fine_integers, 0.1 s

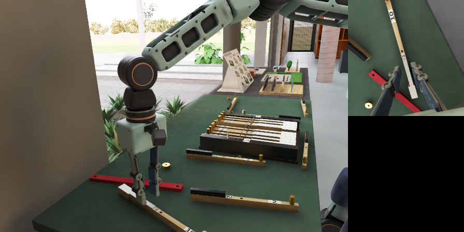R 540 434 44, 1 1 -100, 32 95 1, 29. Base. Camera 243 867 405, 42 -85 -32, -90 -43 -5
54018,43435,4437,5033,30941,99,2853,0,0,0

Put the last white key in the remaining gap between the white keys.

54116,43454,3036,5030,30935,109,2853,0,-20,0
